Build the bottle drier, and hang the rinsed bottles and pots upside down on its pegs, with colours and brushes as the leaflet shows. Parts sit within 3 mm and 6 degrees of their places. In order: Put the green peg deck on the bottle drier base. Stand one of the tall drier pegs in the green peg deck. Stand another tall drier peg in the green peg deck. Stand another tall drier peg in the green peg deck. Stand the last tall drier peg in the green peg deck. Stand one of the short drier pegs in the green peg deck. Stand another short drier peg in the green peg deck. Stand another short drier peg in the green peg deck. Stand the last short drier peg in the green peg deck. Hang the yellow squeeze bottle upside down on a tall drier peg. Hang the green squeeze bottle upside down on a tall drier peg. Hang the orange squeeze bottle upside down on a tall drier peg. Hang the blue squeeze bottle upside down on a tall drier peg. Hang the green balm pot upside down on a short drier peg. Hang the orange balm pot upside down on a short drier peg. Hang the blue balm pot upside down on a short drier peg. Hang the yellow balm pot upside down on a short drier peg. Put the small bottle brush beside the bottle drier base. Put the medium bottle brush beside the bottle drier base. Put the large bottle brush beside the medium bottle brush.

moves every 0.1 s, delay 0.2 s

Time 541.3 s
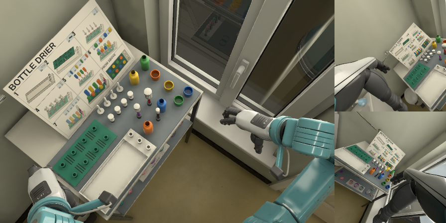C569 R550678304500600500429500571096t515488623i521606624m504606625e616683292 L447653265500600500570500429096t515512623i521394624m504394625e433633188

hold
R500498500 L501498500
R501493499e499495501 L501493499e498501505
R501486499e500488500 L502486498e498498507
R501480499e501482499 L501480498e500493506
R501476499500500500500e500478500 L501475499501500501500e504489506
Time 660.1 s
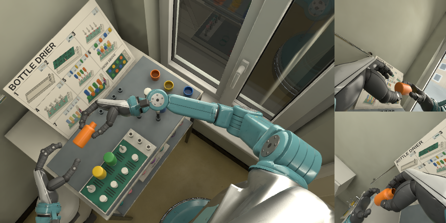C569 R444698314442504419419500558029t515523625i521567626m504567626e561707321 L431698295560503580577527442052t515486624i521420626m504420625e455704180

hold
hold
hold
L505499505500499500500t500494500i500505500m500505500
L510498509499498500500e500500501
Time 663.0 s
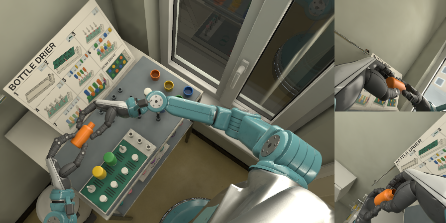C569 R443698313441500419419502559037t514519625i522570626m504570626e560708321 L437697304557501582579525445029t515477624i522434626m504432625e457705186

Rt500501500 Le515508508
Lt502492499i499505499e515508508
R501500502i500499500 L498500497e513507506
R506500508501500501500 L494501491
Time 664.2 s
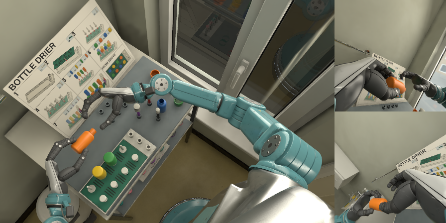C569 R451695321450519415413490549047t515516625i522578626m504578626e564701330 L439699301556525579575526439029t516477624i521433626m504432625e448698179

R517508512514493499500 L514502506487501509500
R519510513516492498500 L514502507485500511500
R520510514517491498500 L514502507484500512500
R520510514517491498500 L515502507484500512500
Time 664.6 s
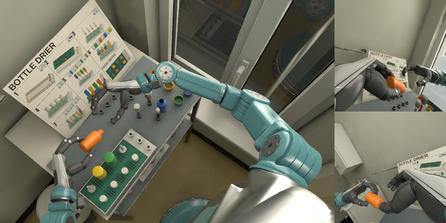C569 R457698325458534416409485539047t515516625i522578626m504578626e566699332 L443700302553543573571525434029t516477624i521433626m504432625e446695180

R520510514517492498500 L515501508484501512500
R520510513517492498500e509486512 L516502508484501512500
R520511513517491498500 L516503508484501512500
R520511513517491498500 L516503508485501512500
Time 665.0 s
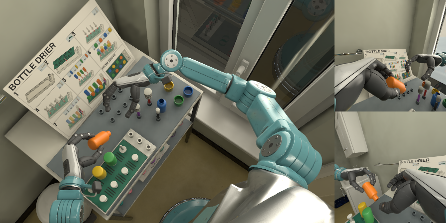C569 R465703331469555422405479524047t515516625i522578626m504578626e569694337 L449702305544567560567521429029t516477624i521433626m504432625e447695188

R520510513517491498500 L516502508485501512500
R520510512517491498500 L517503508484501512500
R520510512517491498500 L517503509484501512500
R520511512517492498500 L516504508484500512500
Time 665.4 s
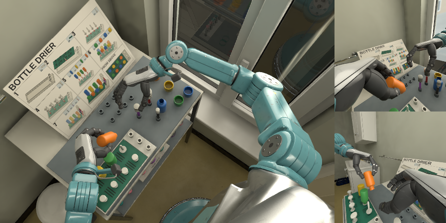C569 R476709338481575437402479504047t515516625i522578626m504578626e573688341 L456704308529587541563515423029t516477624i521433626m504432625e446690203

R520511512517492498500 L515505508484500511500
R520511512517491498500 L513507507485501511500e506481531
R520511512517491498500 L509510505485501512500e506481528
R520512511517492498500 L504514503486501511500e504480523
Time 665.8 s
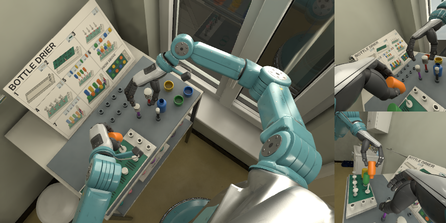C569 R483714343489588454402482489047t515516625i522578626m504578626e577685343 L461706310516596522561508421029t516477624i521433626m504432625e448685213

R521512511517492498500 L502517502490501507500e501483516
R519512511517491498500 L501515501494500504500e499488508
R516515509517491498500 L500509500e500494504
R511518506515492498500
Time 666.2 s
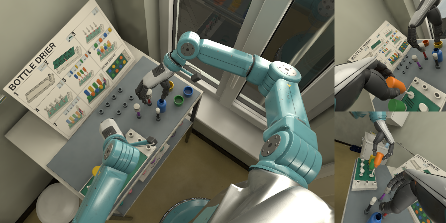C569 R492719349496597476404489473047t515516625i522578626m504578626e583680344 L463712311502600503559501419029t516477624i521433626m504432625e449677223

R506522501512494498500
R502520499508497499500
R500511499 Lt500493499
hold
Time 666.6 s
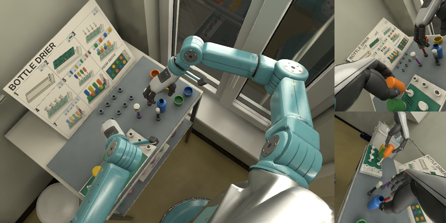C569 R497727352500600497408499461047t515516625i522578626m504578626e586678344 L463714311500600500559500419029t516477624i521433626m504432625e449675224

hold
hold
R500500500500499500500
hold
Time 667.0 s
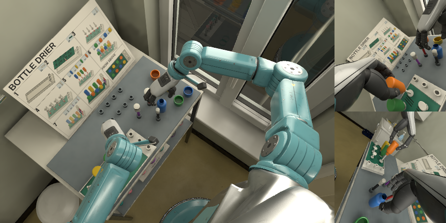C569 R497729352500600500408500460047t515516625i522578626m504578626e586679344 L463714311500600501559500419030t515477625i521433626m504432625e449675224

R500500500500500500500
hold
R500501500 L500501500
R500505500 L500506500499500501500e499497502
R500512500 L500513500498500501500e498493503
R500519500 L500519501498500501500e498494503
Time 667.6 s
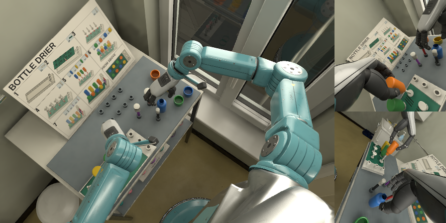C569 R497729352500600500409500460047t515516625i522578626m504578626e586679344 L463714311500600501559500419030t515477625i521433626m504432625e449675223

R500523500 L500524500e499497501
R500522499 L500525500e501502500
R500518500 L500522500e503506499
R500511500 L500517500
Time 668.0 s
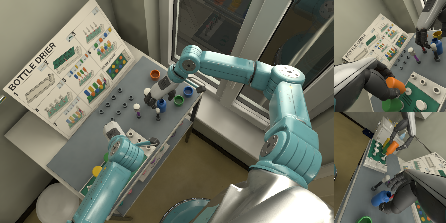C569 R497738352500600500409500460047t515516625i522578626m504578626e585683342 L463723311499600498559499419030t515477625i521433626m504432625e449674224

R500504500 L500511500
L500505500
hold
hold
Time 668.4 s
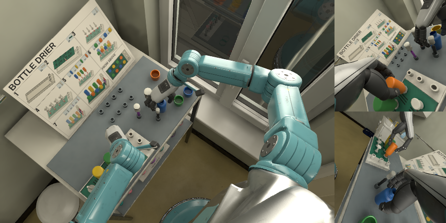C569 R497742352500600500409500460047t515516625i522578626m504578626e584685341 L463729311499600498559499419030t515477625i521433626m504432625e450676224

hold
Rt500505500i500494500m500495500 Lt500495499i500503499m500501500
Rt500506500i500493500m500494500 Lt500499500i500501500m500501500
Ri500493500m500494500 Lt500501500i500499500m500499500
Rt500505500i500493500m500494500 Lt500502500i500498500m500498500
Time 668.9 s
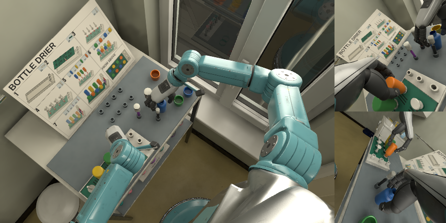C569 R497741352500600500409500460042t515518625i522575626m504575626e585685341 L463730311499600498559499419030t515477625i521433626m504432625e450676224

Rt500505500i500493500m500494500 Lt500502500i500498500m500497500
Rt500505500i500492500m500494500 L500500500t500503500i500497500m500497500
Rt500500499i500498499m500494499 Lt500506500i500490500m500493500
Rt500506498i499495498m500499499 Lt500508500i500488500m500491500
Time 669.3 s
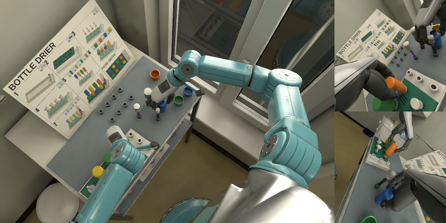C569 R497741352500600500409500460031t515522625i522568626m504569626e585685341 L463730311499600498559499419034t515479625i521431626m504430625e450676224

Rt501511498i499494498m500499499 Lt500506500i500491499
Rt501510499i499495499 Lt500503500
Rt501509499
Ri500494499 Lm500499500
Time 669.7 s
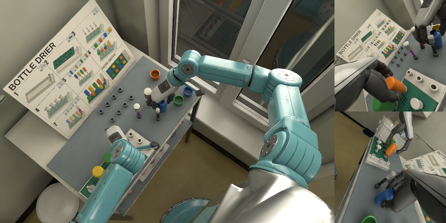C569 R497741352500600500409500460030t515522624i521566626m504567625e585685341 L463730311499600498559499419051t515486625i521420626m504421625e450676224

R500497500 L500496500500500499500
R500489500 L500488500501500498500i500501500
R500477500 L498481499504498495500
R500462500i499493498 L497480497508496490500
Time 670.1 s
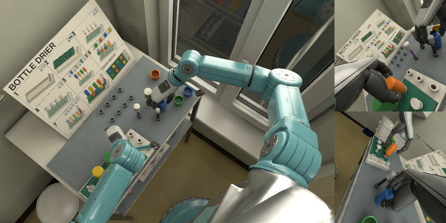C569 R497741352500600500409500460029t515523625i521566626m504567625e585684341 L463729311499600498559499419053t515487625i521419625m504420625e450676224

R500452500 L493482496510495487500
R498451499498501500500 L489486494511495485500
R495458497495502501500 L486489492512495485500e485507470
R491467494492503502500 L483490491512495485500
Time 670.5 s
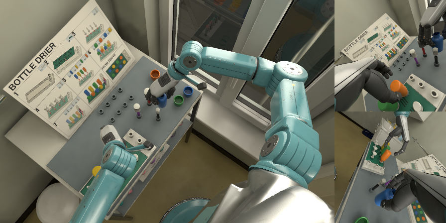C569 R497727352500600500408500460029t515523625i521566626m504567625e586678344 L462721311511599508563499422053t515487625i521420625m504420625e445676219

R487477492489504503500 L482490491511495485500
R483486490485505503500 L483491491511494485500
R480492488483506504500 L483491491512494485500
R480494487483507504500 L483491490512495485500
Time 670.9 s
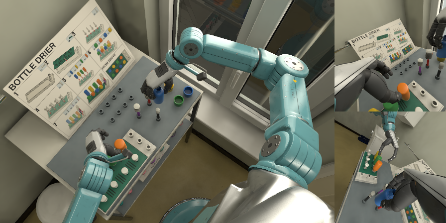C569 R494712349497599490407494464029t515523625i521566626m504567625e584676346 L457716308531591526568498426053t515487625i521420625m504420625e440679206

R480495488483507504500 L483491490512495485500
R480495488483507504500 L483491491512494485500
R480496487483507505500 L483492491511494485500
R480496487483507505500 L484492491511495485500
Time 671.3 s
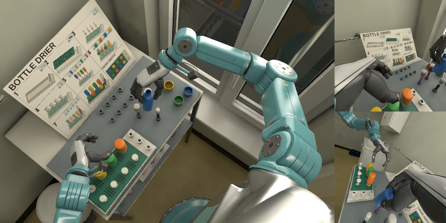C569 R484709342489593464405480478029t515523625i521566626m504567625e577683344 L449711304548575546573494432053t515487625i521420625m504420625e439685191

R480496487483507504500 L484492491512495485500
R480496487482507504500 L484492491512495485500e501504480
R480496486482507505500 L484492491511494486500e501503482
R480496486483507504500 L484492492511494486500
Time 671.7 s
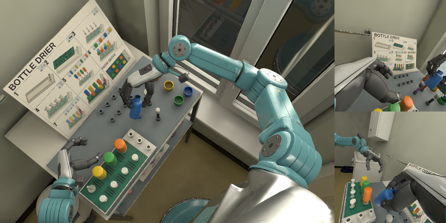C569 R476707337480582446405471492029t515523625i521566626m504567625e574688342 L444707301558557559576489436053t515487625i521420625m504420625e439687185

R481496486483506504500 L485493492512495485500
R480496487483506504500 L485493491512495485500
R480497487483507505500 L484492491512494485500
R480496485483507504500 L485492492512494485500
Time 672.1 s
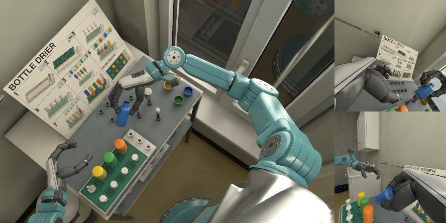C569 R466704330468562428407465511029t515523625i521566626m504567625e568696335 L436703298562530572578482440053t515487625i521420625m504420625e440689176

R481497485483507504500 L487493494510495487500
R480497485483507504500 L494495499508497490500
R480497485483507504500e491514481 L499496504506498493500
R480497485482507504500e491514480
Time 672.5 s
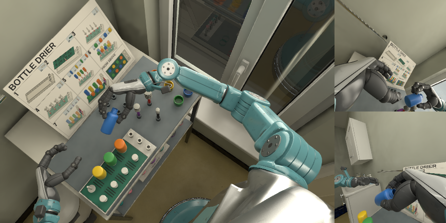C569 R459702324459543420410465527029t515523625i521566626m504567625e565701330 L431699295560508579579476443053t515487625i521420625m504420625e443692174

R480497485482507505500
R480497485483507505500
R482496486485507504500
R486498488487505503500
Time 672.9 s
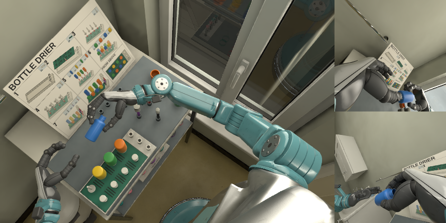C569 R449699317448516416417469546029t515523625i521566626m504567625e559709318 L431698296559500581578474443053t515487625i521420625m504420625e445694175

R490498492491504502500
R495499496
R499500499
hold
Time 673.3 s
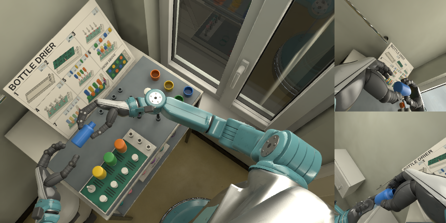C569 R443697313441500419422474557029t515523625i521566626m504567625e556712312 L431698296559500581578474443053t515487625i521420625m504420625e445694175

hold
Rt500509498
hold
hold
L504499505499500500500t500496500i500504500m500504500
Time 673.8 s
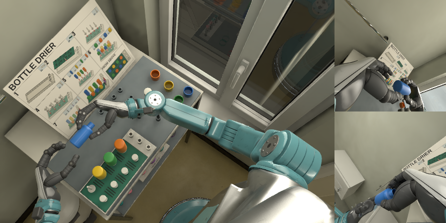C569 R443697313441500419422474557029t515523625i521566626m503567625e556712312 L431698296559500581578474443053t515487625i521420625m504420625e445694175

L509498510498500501500t500495500i500505500m500505500
L512498515t500495500i500505500m500505500
L511500516t500495500i500505500m500505500
L509501513t500495500i500504500m500505500
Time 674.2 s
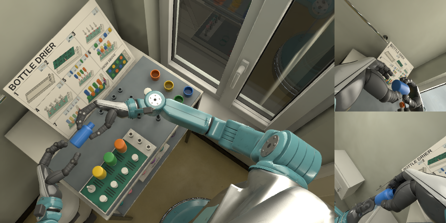C569 R443697313441500419422474557029t514523624i521566626m503567625e556712312 L432697298559502581578474443047t515485625i521423625m504423625e443693176

L507500509t500495500i500504500m500505500
Lt500495500i500504500m500505500
Lt500495500i500504500m500505500e499498501
Lt500495500i500504500m500501500
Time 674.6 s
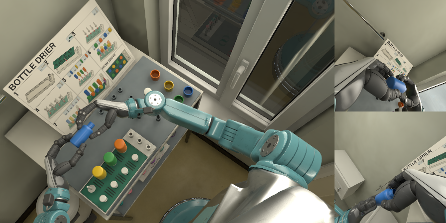C569 R443697313441500419422474557029t514523624i521566626m503567625e556712312 L436697304559502581578474443036t515479625i521428625m504429625e444693181

L500500500t500498499i500501500
Lt500494498i500502499m500502499
hold
hold
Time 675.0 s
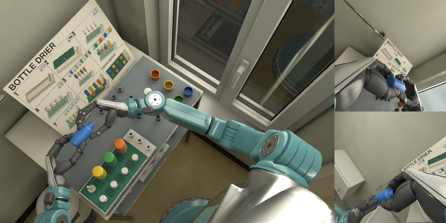C569 R443697313441500419422474557029t514523624i521566626m503567625e556712312 L436697304559502581578474443031t515476625i521431625m504430626e444693181

hold
R500500500499500499500t501506499i500495499 Lt501496500
Rt500502500i500498500m500499500
Rt500499500i500501500m500501500
Rt500499500i500501500m500502500
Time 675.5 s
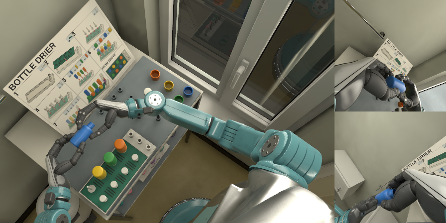C569 R443697313441500419422475557029t514522625i521566626m504567625e556712312 L437697304559502581578474443030t515476624i521431625m504431625e444693181

Rt500498500i500502500m500502500
R501500501t500498500i500502500m500503500 L499500499
R505500506t500495500i500507500m500506500 L495500494
R509498512501500500500t501492500i500511500m500509500 L491500488500500501500
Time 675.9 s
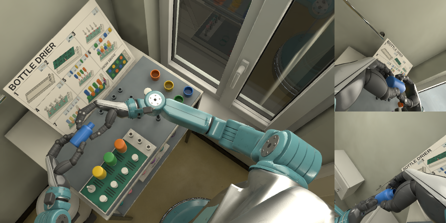C569 R443697313441500419422475557033t514521625i521568626m503569626e556712312 L437697304559502581578474443030t516476625i521431625m504431625e444693181

R511491514505499498500t501495500i500509499 L492500485497501504500
R513485514509499495500t501498500m501504500 L494501484495503508500
R521492517513499492500 L498501487493506512500
R530505520515499490500 L501502489491507514500
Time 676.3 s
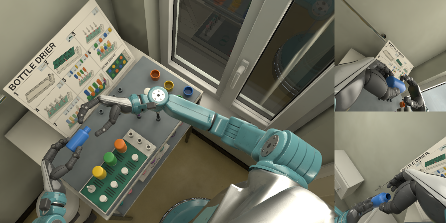C569 R447695317442505419421474555049t515514625i521578626m503578626e561709319 L434698299560506580579476443030t516476625i521431625m504431625e441690176

R535513521516499489500 L502502490490507515500
R535515521516499489500e535477523 L502502490490507515500t499495499
R534515521517499490500e533476521 L503502491490508516500
R534515521516499490500 L503502491491508516500
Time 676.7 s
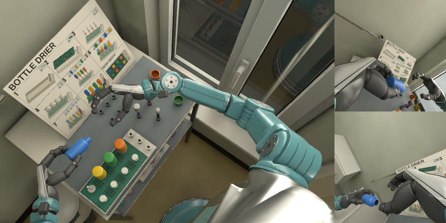C569 R457697325445527421417475550050t515514625i521579625m504579626e571702328 L434699294563526573578483439030t516476625i521431625m504431625e438686173

R535515521516499489500 L503502491491507515500e491484498
R535514521516499489500 L504502491490507515500
R535515520516499489500 L504502491490507516500
R534516520517499489500 L504502491490508515500
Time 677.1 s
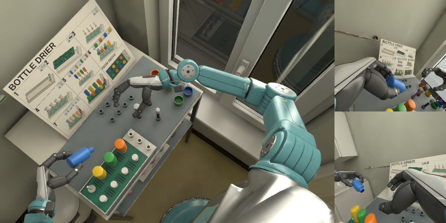C569 R472705334451553431413477543050t515514625i521579625m504579626e585692335 L435701290562549561574491433030t515476625i521431625m504431625e435680172

R534515520517499489500 L503502491490508515500
R534515520516498489500 L504502491491507515500
R534516520516499489500 L504503491491507516500
R534516520516499489500 L504503491490507516500
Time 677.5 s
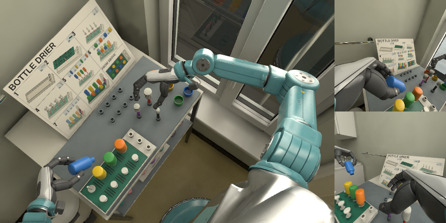C569 R489713344464577448409482536050t515514625i521579625m504579626e598678339 L436703285553572545566498425030t515476625i521431625m504431625e431673172

R534516520516499489500 L505503491490507515500
R533517519516499489500 L505502492490507515500
R529520516517499489500 L505503492490508515500
R523525513517499488500 L504504493490508515500
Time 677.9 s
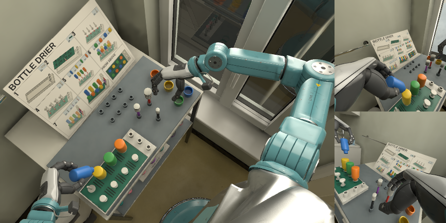C569 R502719352476590465406487532050t515514625i521579625m504579626e604669340 L437705281540586531560501420030t515476625i521431625m504431625e430670173

R513533508516499488500 L504506494491507515500
R506538503515499489500 L504507497491507515500
R501535500512500492500 L503510499490507515500e497492516
R500528499508500496500 L503511501490507515500e498493518
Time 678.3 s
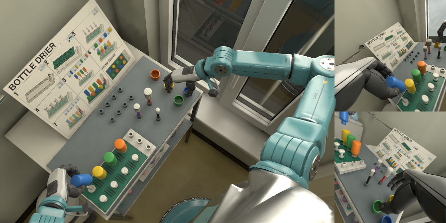C569 R513731358492599487404496529050t515514625i521579625m504579626e606665340 L439707277522596515550502414030t515476625i521431625m504431625e429666176

R500516499504500498500 L502514501493505512500e500498513
L501515501496503507500
L500511500498502503500
R499500500
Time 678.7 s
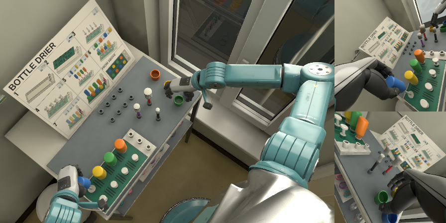C569 R513742359500600499404500528050t515514625i521579625m504579626e604672338 L439712277502600501542500409030t515476625i521431625m504431625e428664183

hold
hold
hold
R500508500 L500507499499500501500
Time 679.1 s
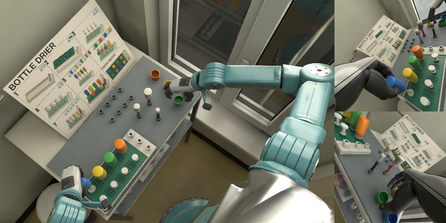C569 R513742359500600500404500528050t515514625i521579625m504579626e604673338 L439714277500600500540500408030t515476625i521431625m504431625e428665184

R501516499 L501514499498500502500
R501517499 L501521499498500501500t501495499
R500513500 L500525500
L500526500
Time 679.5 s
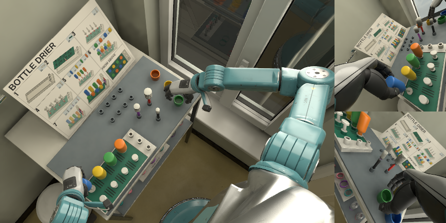C569 R513747359500600500404500528050t515514625i521579625m504579626e603675337 L439718276498600498540499408030t515476625i521431625m504431625e429666184

R500503500 L500522500
L500515500
L501510500
hold
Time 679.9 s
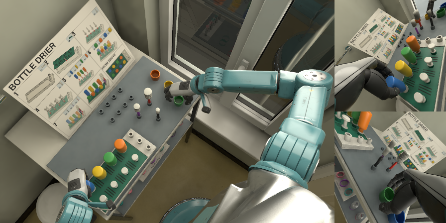C569 R513749359500600500404500528050t515514625i521579625m504579626e603677336 L439728276498600497540498408030t515476625i521431625m504431625e431672184

L500501500
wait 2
Rt500507500i500495500m500494500 Lt500498500i500501500m500501500
Lt499500500i500501500m500501500
Ri500495500m500494500 Lt500501500i500499500m500499500
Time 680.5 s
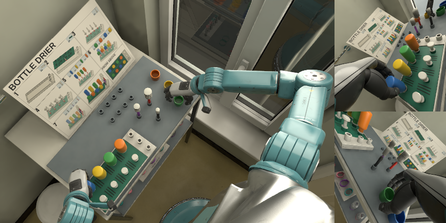C569 R513749359500600500404500528050t515514625i521579625m504579626e603677336 L439730276498600497540498408030t515476625i521431625m504431625e431673184

Rt500505500i500495500m500494500 Lt500501500i500498500m500498500
Rt500505500i500495500m500494500 Lt500502500i500497500m500497500
Rt500505500i500495500m500494500 Lt500503500i500497500m500497500
Rt500500499i500495500m500499499 Lt500509500i500491500m500492500
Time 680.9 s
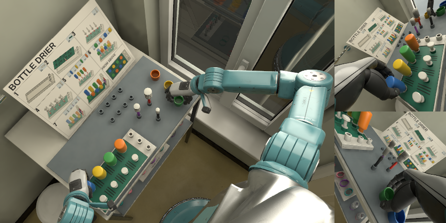C569 R513749359500600500404500528036t515521625i521573625m504571626e603677336 L439730276498600497540498408033t515477625i521430625m504430625e431673184

Rt500505499i500499500m500498499 Lt500510500i500491501m500491500
Rt501509498i499498499m500497498
Rt501508498m500498499 Li500498500
Rt500506499 Lt500501500
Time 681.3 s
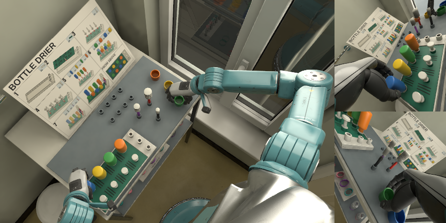C569 R513749359500600500404500528033t515521625i521569626m504569626e603677336 L439730276498600497540498408048t515484625i521421625m504422626e431673184

Rm500497499
R500494500i500497500 L500495500501500500500i500499500
R500485500499500500500 L500487500503500499500
R500473501495502502500 L499481499507502497500
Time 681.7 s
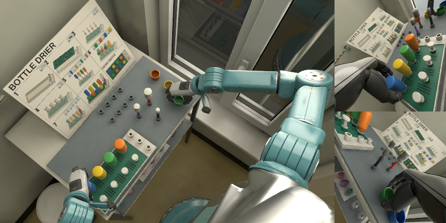C569 R513749359500600500404500528032t515523624i521571625m504570625e603677336 L439730276498600497540498408054t515488625i521419625m504419626e431673184

R501463503488504504500 L499482498512504495500e497495477
R499459501483505505500 L498485499516504494500e499498472
R494460499482505506500t500506499i500497499 L497487502518504493500
R488466494482505506500t500507499i500496499 L497489504518505493500
